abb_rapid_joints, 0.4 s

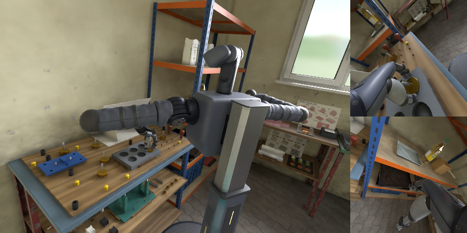R joints 101 107 -93 129 -101 63 -158, 391 -431 229, 0 0 -100, 100 5 0, 96, tips 15 -12 123, 21 106 124, 4 106 125, -13 107 122, -28 104 102. L joints 39 82 -68 133 71 -37 -9, 349 225 60, 0 0 -100, -51 86 0, 52, tips 15 -13 124, 24 -80 125, 6 -80 125, -10 -41 61, -22 -40 55. Torso joints 715. Base. Camera -585 569 632, 84 -44 -33, -42 -90 12
T_ROB_R: MoveAbsJ [101.0,107.0,-92.7,128.7,-100.5,63.0,-158.5], vmax, fine, tool0;
T_ROB_R: g_MoveTo 96.0;
T_ROB_R: Set_thumb [15.0,-12.0,123.1];
T_ROB_R: Set_index [21.1,105.6,124.2];
T_ROB_R: Set_middle [4.0,106.3,125.3];
T_ROB_R: Set_ring [-12.5,106.7,121.6];
T_ROB_R: Set_little [-28.1,104.4,102.2];
T_ROB_L: MoveAbsJ [38.9,81.9,-68.4,132.9,70.6,-36.7,-9.3], vmax, fine, tool0;
T_ROB_L: g_MoveTo 52.0;
T_ROB_L: Set_thumb [15.2,-12.9,124.4];
T_ROB_L: Set_index [23.9,-79.6,125.3];
T_ROB_L: Set_middle [6.5,-80.2,125.4];
T_ROB_L: Set_ring [-10.0,-40.8,60.9];
T_ROB_L: Set_little [-22.0,-39.7,55.1];
Set_torso [715.0];
Set_base [0.0,0.0,0.0];

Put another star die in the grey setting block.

T_ROB_R: Set_thumb [14.9,-12.0,123.1];
T_ROB_L: MoveAbsJ [40.4,82.5,-67.1,133.9,72.8,-38.5,-9.3], vmax, fine, tool0;
T_ROB_L: g_MoveTo 55.2;
T_ROB_L: Set_thumb [15.0,-10.9,124.4];
T_ROB_L: Set_index [23.9,-82.6,125.3];
T_ROB_L: Set_middle [6.5,-83.2,125.4];
T_ROB_L: Set_ring [-10.0,-39.7,64.7];
T_ROB_L: Set_little [-21.2,-39.3,58.6];
